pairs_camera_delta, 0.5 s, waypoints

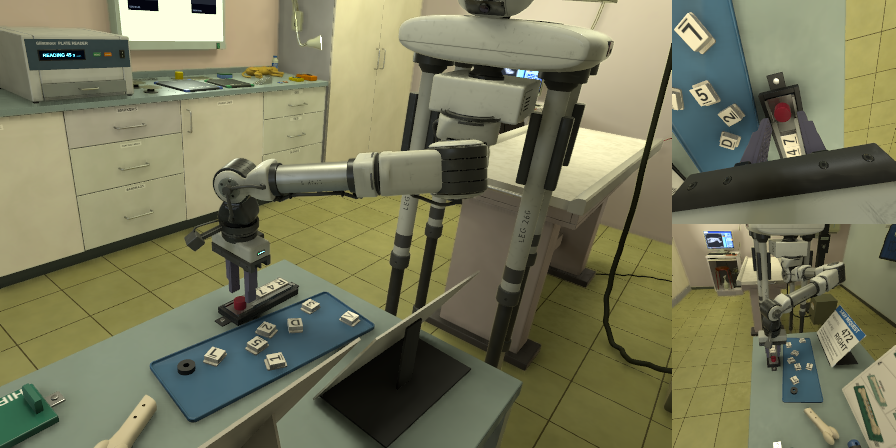R -179 127 910, -5 89 45, -76 -33 56, 37. Camera 552, 8 -91 -41

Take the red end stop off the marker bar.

position x=-2 y=+18 z=+8 rotation rx=+0.4 ry=+0.0 rz=-0.7 grip=-9
